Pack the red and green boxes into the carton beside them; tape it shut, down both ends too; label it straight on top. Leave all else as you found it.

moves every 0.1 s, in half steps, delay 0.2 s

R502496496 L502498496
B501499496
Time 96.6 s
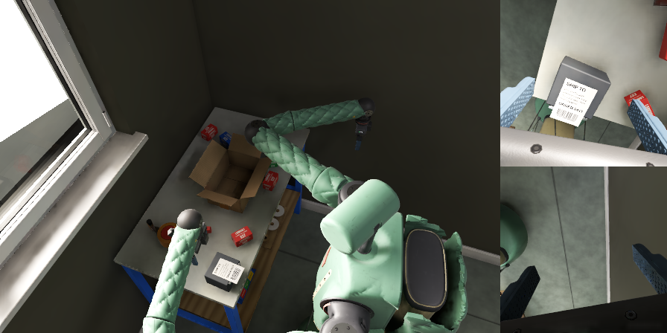C551 R604860578500600500525500597110e485805546 L421847431500600500526500597110e407803306

B504498485
B508496470
B512494456
R501502503 B516492445
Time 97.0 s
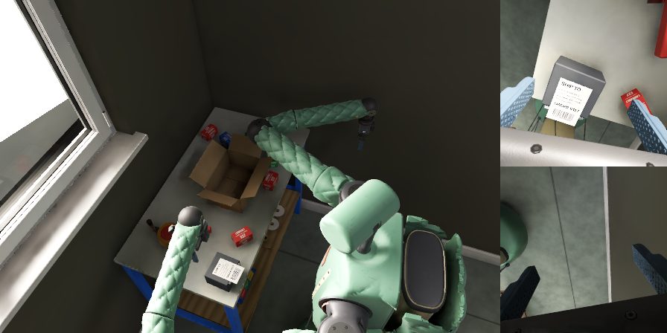C551 R612859577500600500530500595110e491805552 L423847439500600500530500595110e402803316

B518490437
B519489431
B519489430
B519489431
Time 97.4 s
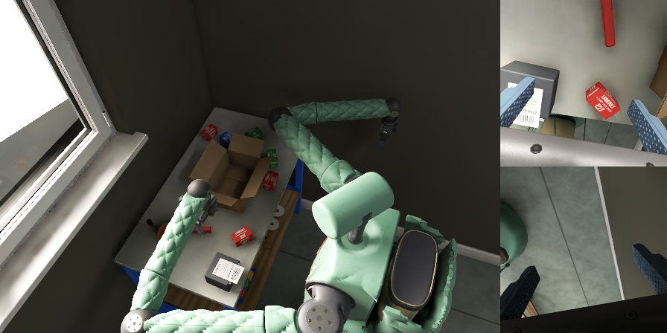C551 R642860574500600500547500588110e519805570 L430848474500600500547500588110e387803355

B518489434
B515491443
B512493455
B509495469
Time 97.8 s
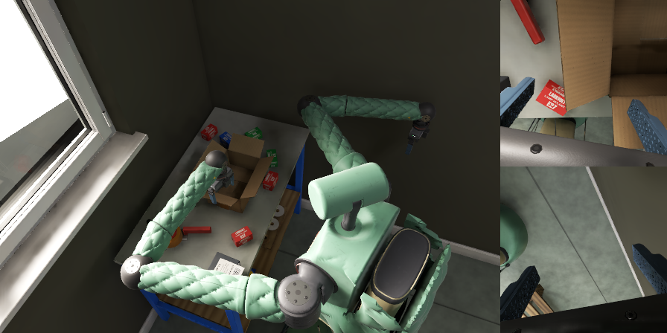C551 R673860563500600500563500577110e551805584 L445847506500600500564500577110e380803398

B505498483
hold
hold
L501496498
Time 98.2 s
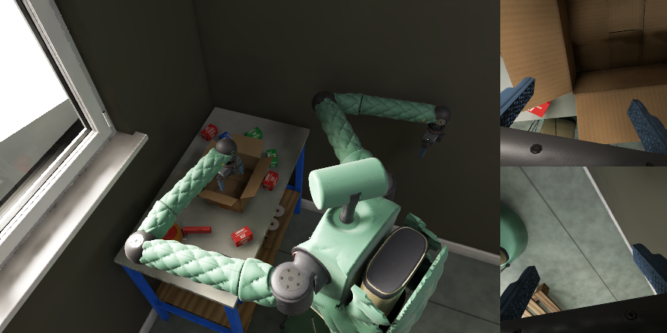C551 R681860558500600500568500573110e561805586 L451847515500600500568500573110e379803411

hold
hold
hold
hold
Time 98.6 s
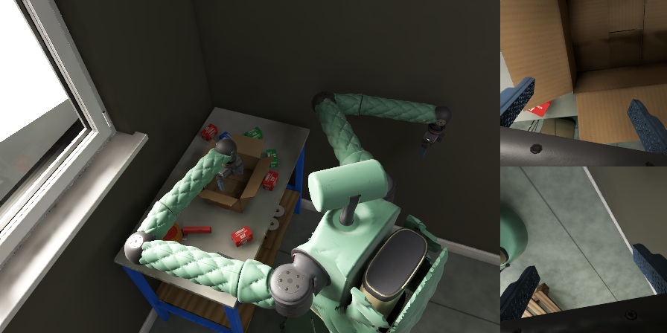C551 R681860558500600500568500573110e561805586 L451847515500600500568500573110e379803412

hold
hold
L504498497501500498500
R501498498 L513498498500498496500
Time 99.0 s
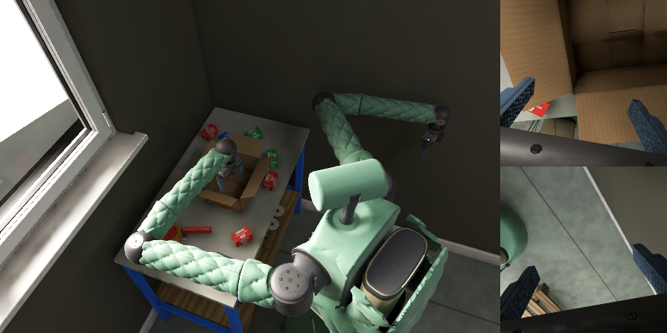C551 R681860558500600500568500573110e561805586 L451847514500600500568500573110e379803411

L522498498500496491500e503502508
L533498497501496485500e502502505
L543496496502494479500e503510504
L552492496501492476500e501512503
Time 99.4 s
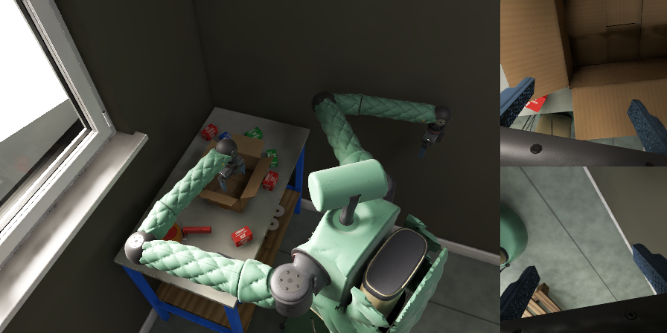C551 R681860558500600500568500573110e561805586 L455848515507600500566495575110e379803411

L565490493500490470500e502510505
L573486493499488463500e501510503
L580478495498484461500e503510506
L585472493496482457500e503514506
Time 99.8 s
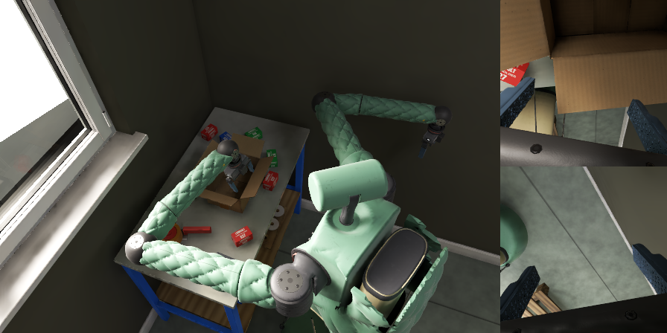C551 R681860558500600500568500573110e561805586 L469846514529596502558481579110e379804411

L591462491494478452500e502516501
L592450492489476447500e502518501
L591440494486474445500e503516504
L588432496481470442500e503516504
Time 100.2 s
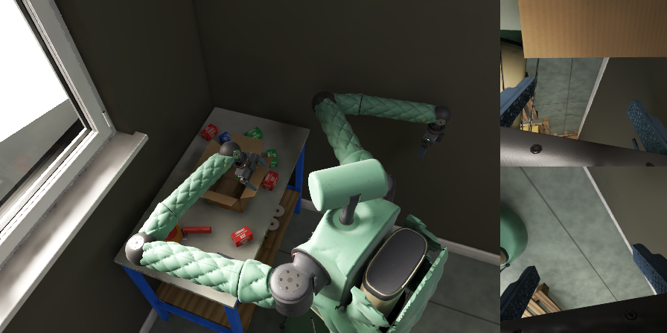C551 R681860558500600500568500573110e561805586 L488838513560580504535469589110e379806411

L583418501476466438500e502516501
L574410505473464436500e504518502
L562406510466464435500e504524502
L550402517460464434500e502524501
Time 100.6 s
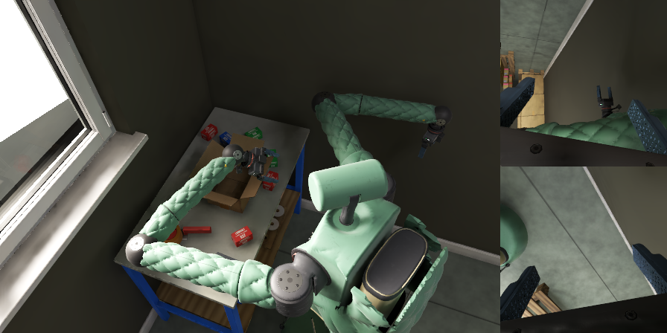C551 R681860558500600500568500573110e561805586 L506822514587548511500478598110e379807410

L534404525455462436500e502522501
L517412532452462436500e503528499
L504422536448462436500e503526499
L491434543444462439500e505528503
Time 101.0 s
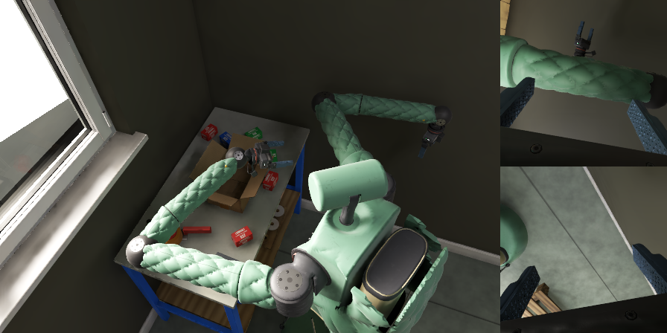C551 R681860558500600500568500573110e561805586 L514802520595510528470520593110e379809410

L480450546441464440500e505530503
L473468547440464442500e504524502
L464486547437464444500
L461502545435466448500
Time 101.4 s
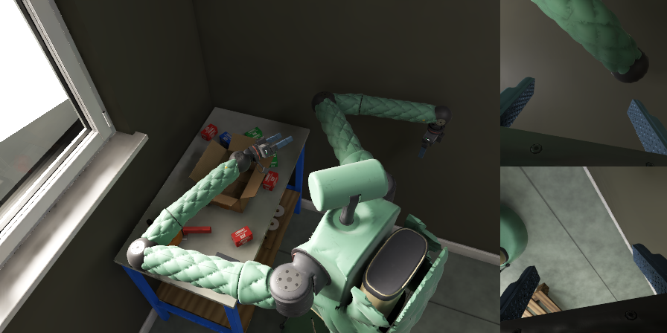C551 R681860558500600500568500573110e561805586 L511791530583488555469571563110e379812409

L461520536437468451500
L462536530435468452500e504516502
L465550520435470457500e504514502
L469560508436472462500e504510502
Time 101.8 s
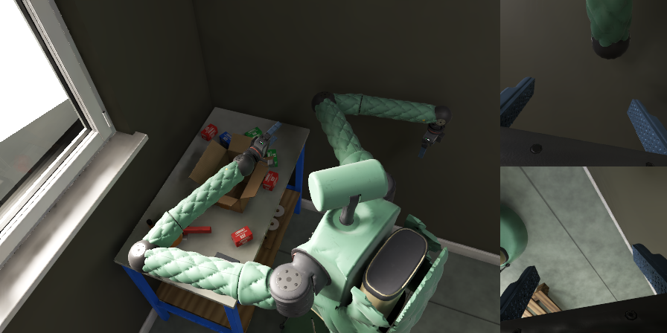C551 R681860558500600500568500573110e561805586 L502796540562494578493599514110e379815408

L474566498440472468500e500508500
L479568489442474472500e503504504
L483570480444476473500e500504500
L486568475447478477500e500506500
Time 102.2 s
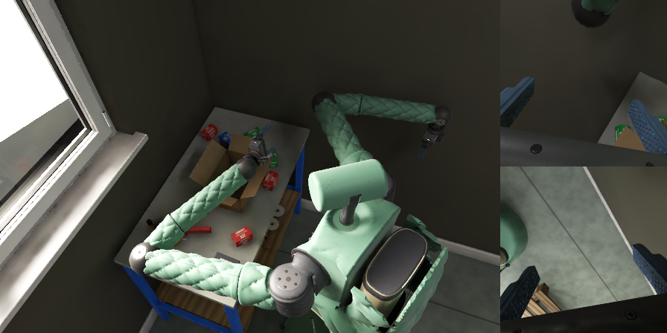C551 R681860558500600500568500573110e561805586 L496811540546519587521593469110e380818408

L489562469451482481500e500502500
L494556465456484486500e501500503
L497550462461484488500e503500506
L499544463464486490500e502500505
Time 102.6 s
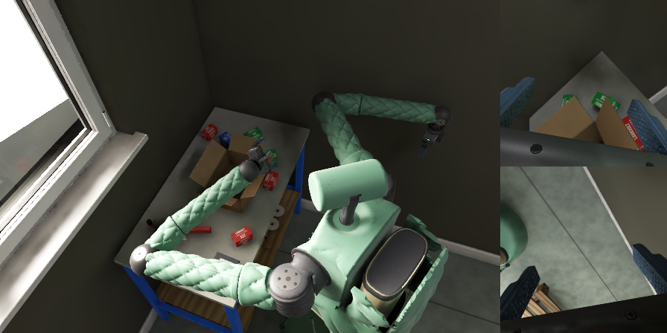C551 R681860558500600500568500573110e561805586 L493825534538545581540571442110e380819407

L498538465468490492500e501502503
L498528470476492494500e502506501
L500520475481494497500e501502503
L500514479486496497500e503502504
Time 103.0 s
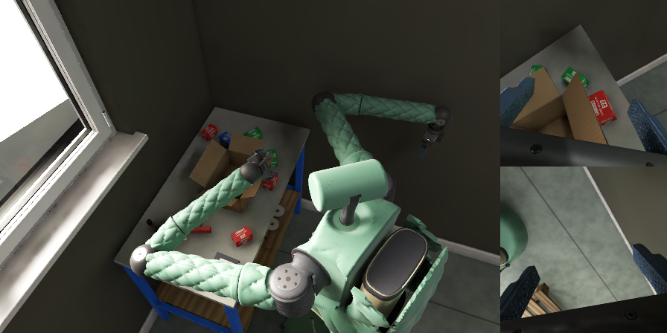C551 R681860558500600500568500573110e561805586 L493834527535561572550553431110e380820407

L501508485489496499500
L502502492496498500500
hold
hold
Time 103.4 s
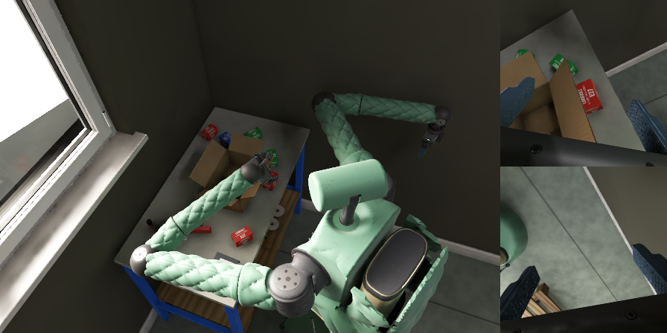C551 R681860558500600500568500573110e561805586 L493837525534566567553546429110e380819407

hold
hold
L500496496
L501494494
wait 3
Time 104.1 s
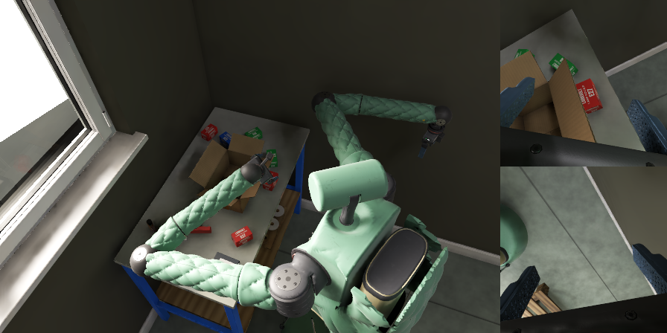C551 R681860558500600500568500573110e561805586 L493836524534566568553546429110e380819407

hold
R500498500501500498500
R499498502500500496500e476502494
R498496504500498491500e463498492
R498494508500498487500e454500489
R496494512501500485500e446502487
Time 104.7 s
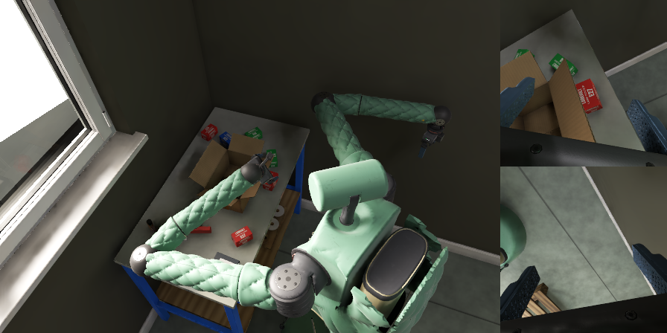C551 R681860559503600500568499574110e558804586 L493836524534566568553546429110e380819407

R495494513500498482500e443504484
R496492516502498479500e438498481
R495488518503500477500e432498478
R493484521505500473500e424498473
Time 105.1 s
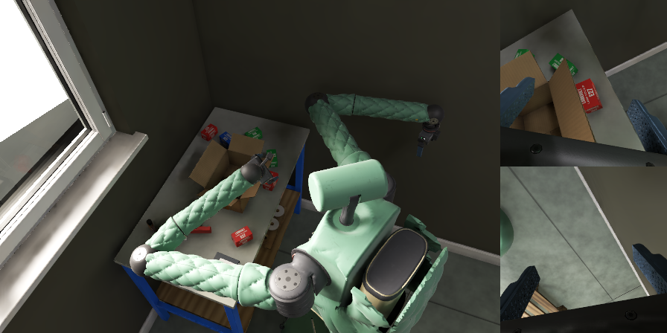C551 R680859562515599500566490575110e549804583 L493836524534566568553546429110e380819407

R490480524504498471500e417498468
R489474526506498467500e411498462
R487468525509500466500e409494459
R484462526511500467500e412490456
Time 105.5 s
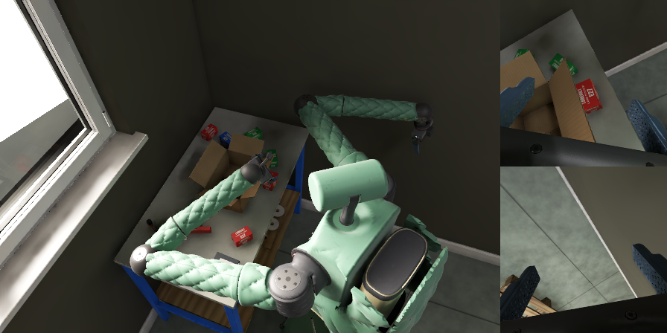C551 R678856568536593504562474574110e533802578 L493836524534566568553546429110e380819407

R482456529511500465500e406488451
R477448531514500465500e407488444
R472440535517500464500e407480440
R468432535518498462500e410472435
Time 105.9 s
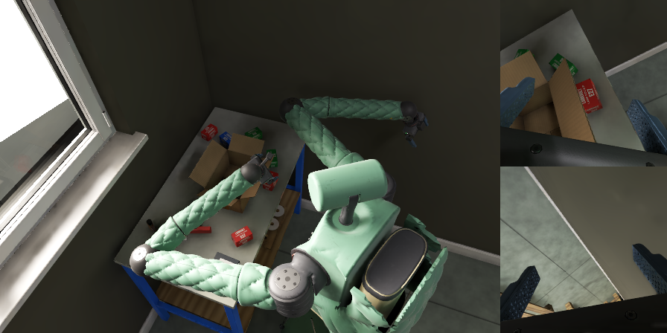C551 R674848574558580511552453571110e516798568 L493836524534566568553546429110e380819407

R464426538520496463500e414460432
R458416541521496464500e420444429
R455408542520498466500e425434427
R453402538519498467500e429424424
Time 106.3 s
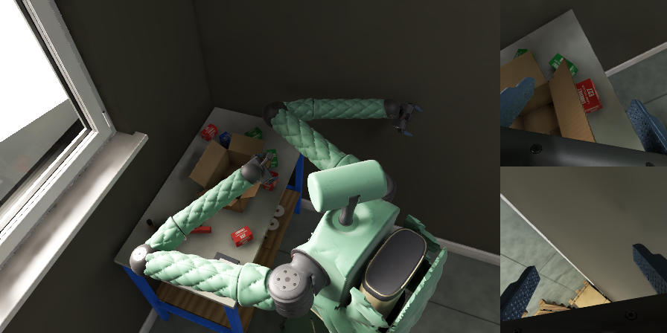C551 R667833583578559522534431564110e499788555 L493836524534566568553546429110e380819408

R451400533519500469500e443416425
R451400524519502472500e451412425
R451400515520504474500e456414425
R455404504518506478500
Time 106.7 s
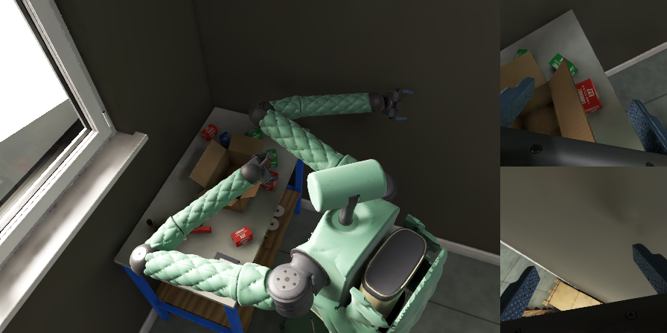C551 R655812592589535530515416552110e487773541 L493836524534566568553546429110e380819408

R459408496517508480500e474414430
R460414490516510482500e480416431
R463422485515510485500
R468432483513510489500
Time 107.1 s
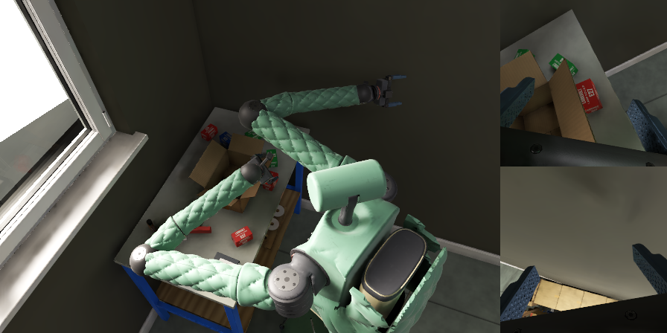C551 R645791594595515529503408539110e481758526 L493836524534566568553546429110e380819408

R474440482510510489500
R476450481509508491500
R482460482508506493500
R487470486507506495500
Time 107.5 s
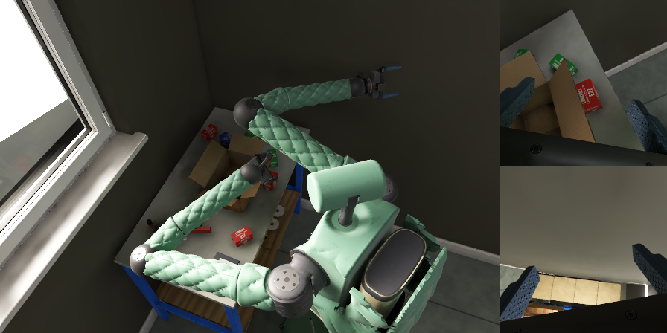C551 R637777590597505522497405531110e478748516 L493836524534566568553546429110e380819408

R494480490
R498490495501502498500
hold
hold
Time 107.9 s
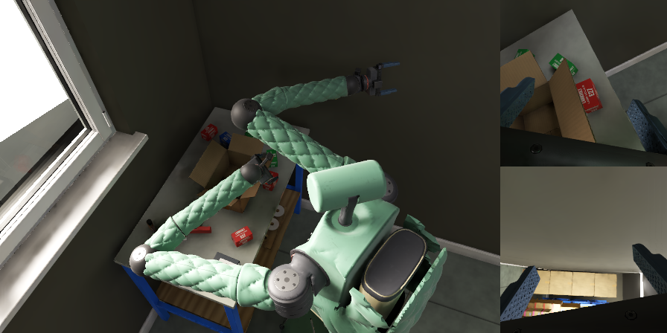C551 R634772588598501519496404527110e477745512 L493836524534566568553546429110e380819408

hold
hold
R504496497
R505494494
hold
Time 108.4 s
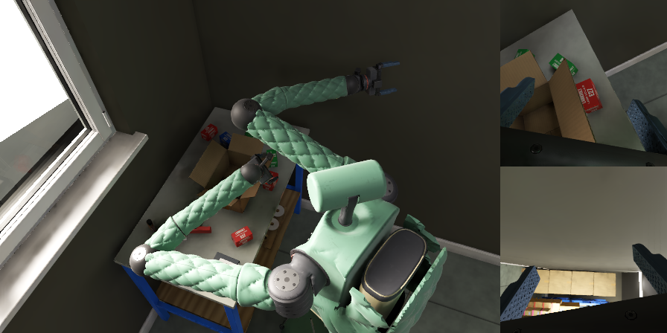C551 R634772588598500519495404527110e477745512 L493836524534566568553546429110e380819408

hold
hold
R503496499 L501496498
R503488499e499488497 L501488498e498494495
R504476497e497476496 L501476498e500482496
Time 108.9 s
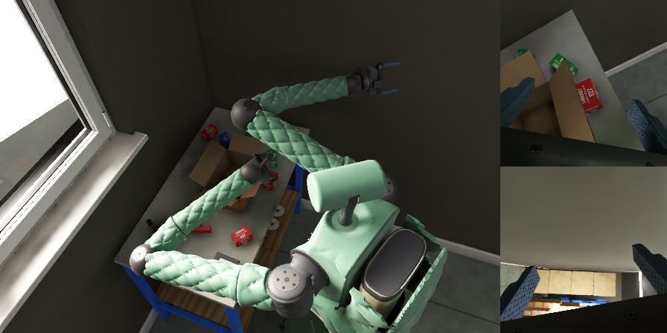C551 R635771588598500519495404527110e477745512 L493836524534566568553546429110e380819408

R505466496e497466496 L504464497e500470496
R505456496e498456495 L504456497e500464496
R504448497e500446491 L504446497e499456497
R501446498e501446489 L501446498e497454496
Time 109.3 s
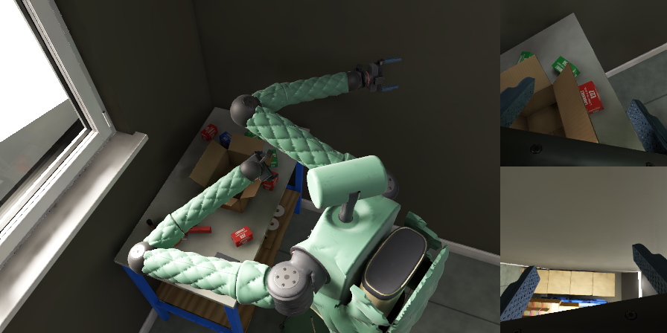C551 R635764587598500519495404527110e477738513 L493829524534566568553546429110e380812408

R501456498e499454493 L501456498e498462495
R501456498e498456495 L501456498e498464495
R504456497e498456495 L501456498e500462496
R504458497e498458495 L503458499e500462496
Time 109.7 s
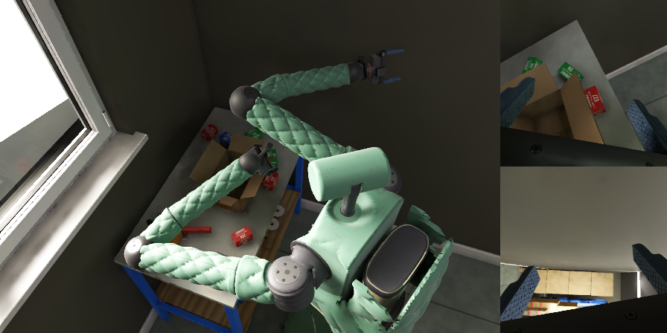C551 R635754587598500519495404527110e478728512 L493819524534566568553546429110e380802408

R504462497e497460496 L504460497e500466496
R504460497e498458495 L504458497e498464495
R504460497e498458495 L502460496e498466495
R502458496e498458495 L501458498e498466495
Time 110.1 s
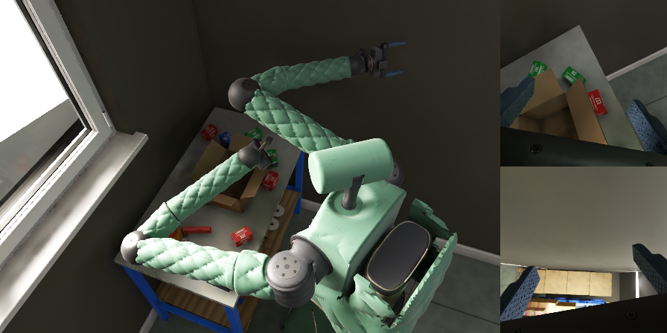C551 R635745588598500519495404527110e478719512 L493810524534566568553546429110e380793408

R502458496e498456495 L501458498e500464496
R502456496e498454495 L503456499e500462496
R504456497e498454495 L504456497e498462495
R503454499e500454496 L502454496e498460495
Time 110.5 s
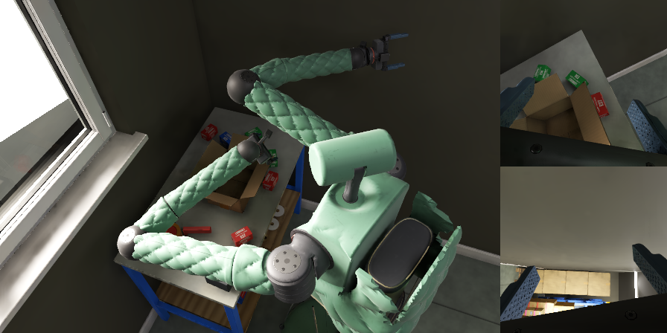C551 R635736587598500519495404527110e478711512 L493801524534566568553546429110e380785408

R504458497e498456495 L502458496e498464495
R504460497e498456495 L503458499e498464495
R504466497e497462496 L503464499e498468495
R502474496e496472498 L501474498e499476493
